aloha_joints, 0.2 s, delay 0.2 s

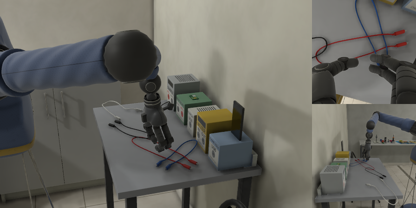R joints 119 53 -123 131 -68 0 -116, 607 -286 50, 12 3 -99, 18 -98 -1, 26, tips 0 -25 158, 15 23 160, -15 24 160. Torso joints 574. Camera 181 -1455 778, 31 86 -41, 94 -34 0
[2.074, 0.929, -2.152, 2.288, -1.194, -0.001, -2.024, 0.17, 0.000, -0.025, 0.158, 0.015, 0.023, 0.160, -0.015, 0.024, 0.160, 0.574]

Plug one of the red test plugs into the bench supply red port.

[2.082, 0.954, -2.193, 2.221, -1.234, 0.094, -2.538, 0.17, 0.000, -0.026, 0.159, 0.015, 0.024, 0.160, -0.015, 0.024, 0.160, 0.574]
